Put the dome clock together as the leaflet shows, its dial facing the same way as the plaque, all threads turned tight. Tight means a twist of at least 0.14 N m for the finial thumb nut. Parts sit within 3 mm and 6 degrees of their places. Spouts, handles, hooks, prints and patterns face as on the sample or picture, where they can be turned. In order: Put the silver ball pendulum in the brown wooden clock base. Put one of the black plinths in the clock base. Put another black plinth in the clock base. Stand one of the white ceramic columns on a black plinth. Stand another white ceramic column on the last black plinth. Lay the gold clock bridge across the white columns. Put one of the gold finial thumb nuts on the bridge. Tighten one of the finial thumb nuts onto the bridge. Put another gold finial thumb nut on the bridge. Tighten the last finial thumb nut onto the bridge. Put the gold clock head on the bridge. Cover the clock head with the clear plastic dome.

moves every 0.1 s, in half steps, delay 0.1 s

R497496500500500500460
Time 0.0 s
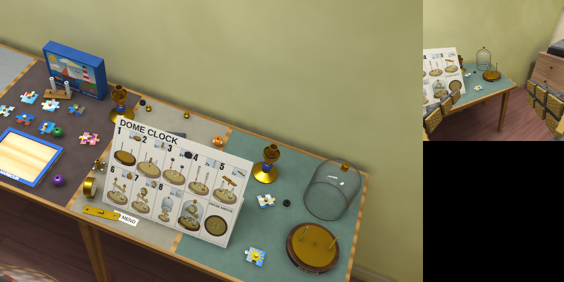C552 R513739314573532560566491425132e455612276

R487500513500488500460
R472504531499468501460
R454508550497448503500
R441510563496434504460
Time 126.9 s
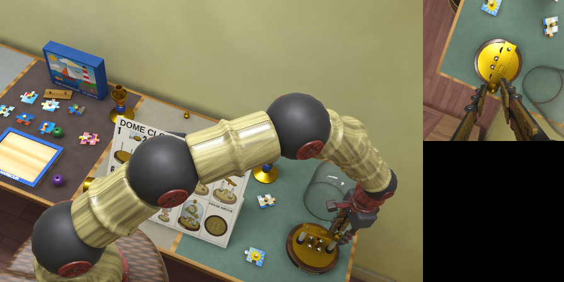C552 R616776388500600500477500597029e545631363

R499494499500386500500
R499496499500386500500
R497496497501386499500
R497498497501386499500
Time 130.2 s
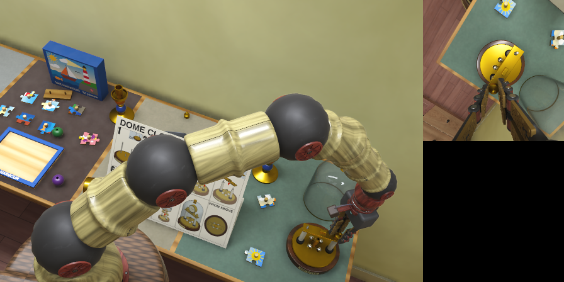C552 R616776387500600500479500598020e544632363

R497496500500614500500
R497496500500614500500
R497496500500614500500
R497496500500614500500
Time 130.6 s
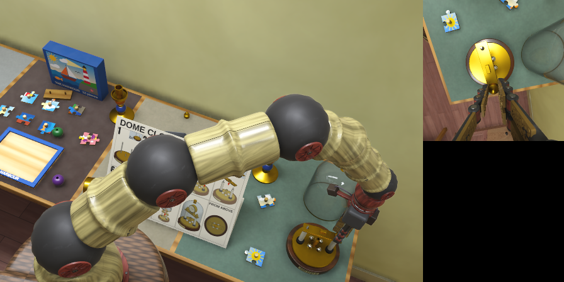C552 R616776387499600500559501581020e545632363

R499496499500614500500
R499496499500614500500
R499496499500614500500
R499496499500614500500
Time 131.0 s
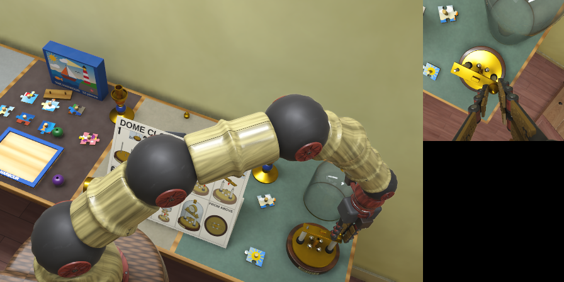C552 R616776388499600500599501511020e544632363

R497496500500614500500
R499496499500614500500
R499496499500606500510
R499496499500568500508
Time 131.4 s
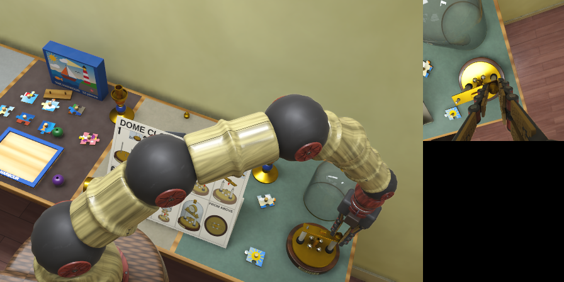C552 R616776388499600500575501433020e544632363

R499496499500526500500
hold
hold
hold
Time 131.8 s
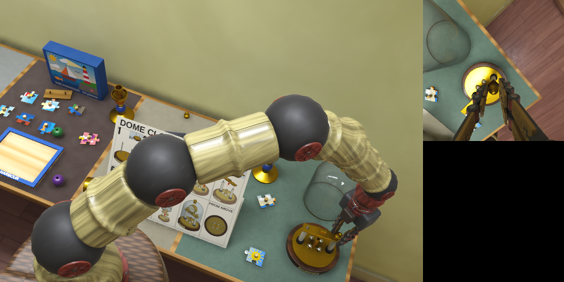C552 R616776388499600500551500414027e544632363

hold
R496496499
hold
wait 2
R497496497501454499500
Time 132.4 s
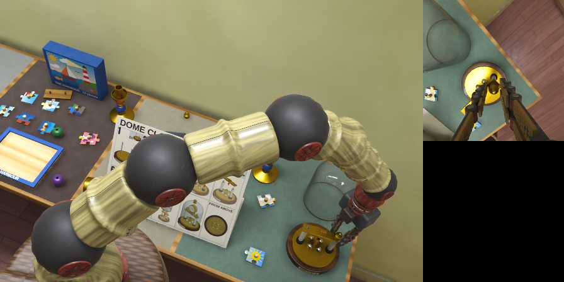C552 R616776388499600500551500414028e544632363

R497496497501408499500
R497496497500388500500
R497496497500386500500
R497496500500386500500
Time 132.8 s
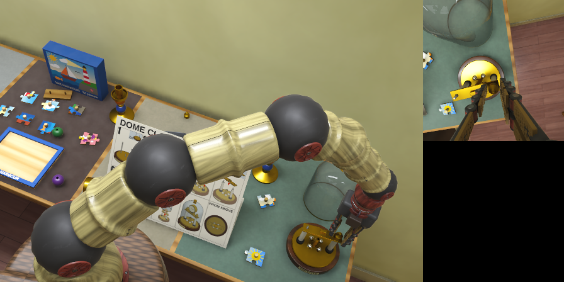C552 R616776387499600500592501462028e544632362

R497496500501386499500
R497496497501386499500
R497496497500386500500
R497496497500386500500
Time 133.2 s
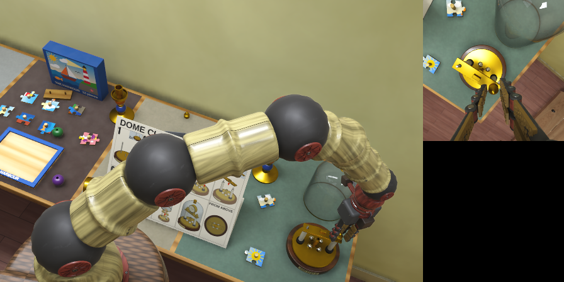C552 R616776388500600501590500543028e544632362

R499496499501386499500
R499496499501388499500
R499494499499386499500
R499496499499386499500
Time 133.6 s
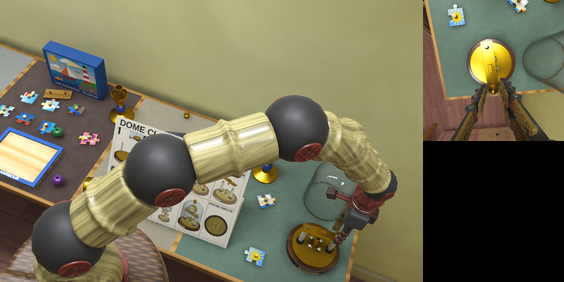C552 R616776388499600501529500596028e544632362

R499496499501386499500
R497496497501386499500
R497494497500386500500
R497494500500386500500
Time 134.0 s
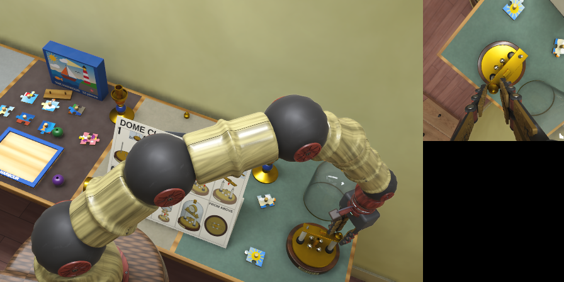C552 R616776387500600500448499586028e544632362

R497496500500386500500
R499496499501388499500
R499496499501388499500
R497494497500386497500
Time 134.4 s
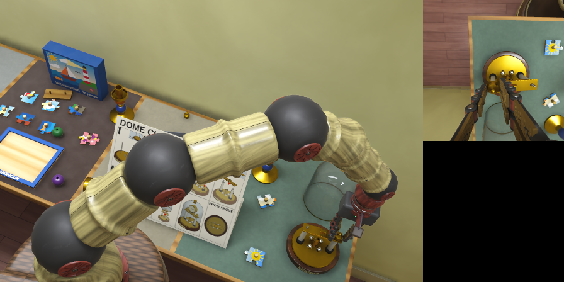C552 R616776388499600501402499520028e544632362

R497496497500386497500
R499496499500386500500
R499496499500394500500
R499496499500432500500
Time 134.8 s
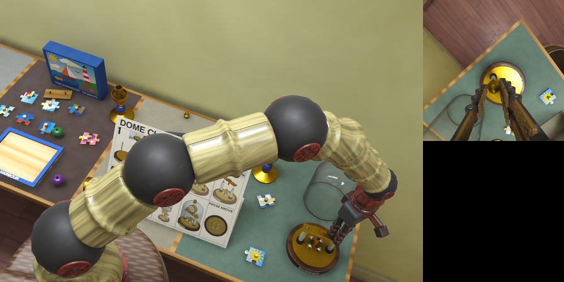C552 R616776388499600500420499441028e544632362

R496496499
Re511496506
R496496499501500499489
hold
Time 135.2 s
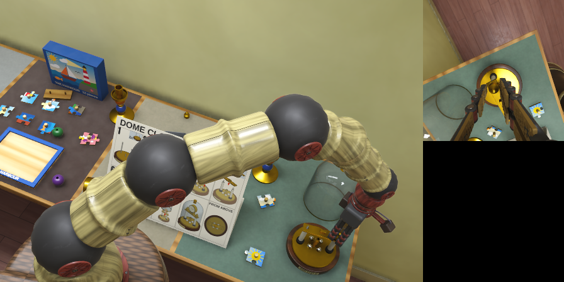C552 R616776388499600500433500426028e544632363

hold
hold
hold
hold
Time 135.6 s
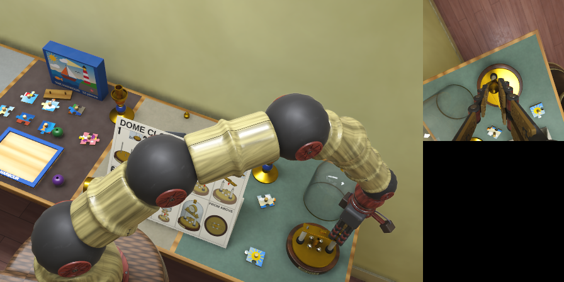C552 R616776388500600501433500426020e544631362

R497496497500508500500
R497496497500546500500
R497496497499588501500
R497496497499610501500
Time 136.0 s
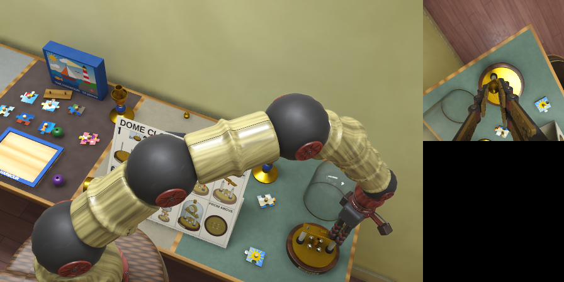C552 R616776388500600501418500442020e544631362

R497496497500614500500
R497496497500614500500
R496496499501614501500
R496496499501614501500
